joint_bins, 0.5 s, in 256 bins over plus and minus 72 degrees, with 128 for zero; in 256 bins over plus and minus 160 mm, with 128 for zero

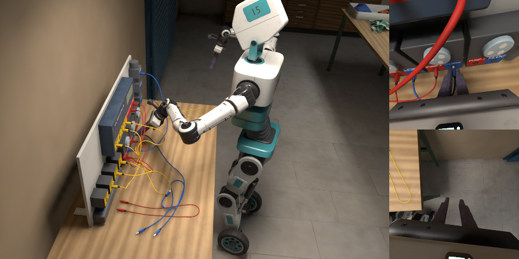R joints 132 90 -127 114 -92 81 -161, 414 -439 191, 25 3 -97, 10 -100 0, 32. L joints 60 53 -78 106 30 -71 78, 580 296 75, 62 18 -77, 28 -96 1, 12. Torso joints 390. Base. Camera -196 1679 1274, 25 -76 -59, -93 -35 6

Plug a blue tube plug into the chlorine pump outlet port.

128 128 128 128 128 128 128 64 128 126 128 124 126 129 127 0 128 128 128 128
